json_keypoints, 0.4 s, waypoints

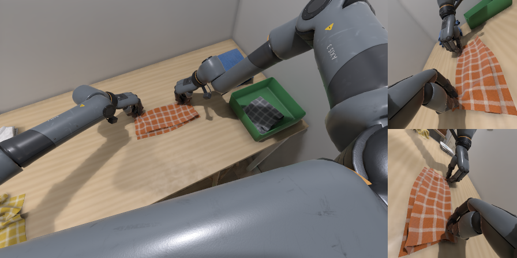R 577 -103 16, 2 -2 -100, 41 91 -1, 0, tips 17 50 121, 24 57 123, 6 48 124, -13 50 121. L 567 114 18, -1 0 -100, -56 83 0, 0, tips 17 -40 124, 24 -56 124, 6 -52 126, -13 -48 121. Base. Camera 110 -17 662, 44 -12 -89, -26 -96 0
{"right": {"points": [574.7, -101.0, 136.2, 572.8, -112.2, 16.3, 581.0, -93.9, 16.1], "thumb": [17.0, 49.9, 121.4], "index": [24.5, 57.3, 123.3], "middle": [5.6, 48.4, 123.8], "ring": [-12.8, 49.7, 121.0]}, "left": {"points": [568.5, 114.5, 137.9, 561.7, 122.7, 18.0, 572.8, 106.1, 17.9], "thumb": [17.3, -40.0, 124.0], "index": [24.3, -56.2, 124.2], "middle": [5.6, -52.4, 125.6], "ring": [-12.6, -47.6, 121.1]}, "base": [0.0, 0.0, 0.000]}

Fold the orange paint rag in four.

{"right": {"points": [572.4, -100.5, 153.7, 568.5, -112.1, 33.9, 576.9, -94.0, 33.5], "thumb": [20.3, 70.0, 110.9], "index": [23.8, 46.7, 119.0], "middle": [5.6, 40.9, 120.6], "ring": [-12.7, 49.6, 121.0]}, "left": {"points": [563.2, 113.2, 155.2, 556.4, 121.3, 35.3, 567.6, 104.7, 35.2], "thumb": [20.4, -67.5, 111.3], "index": [23.5, -41.9, 118.6], "middle": [5.6, -42.4, 120.4], "ring": [-13.1, -48.2, 121.0]}}
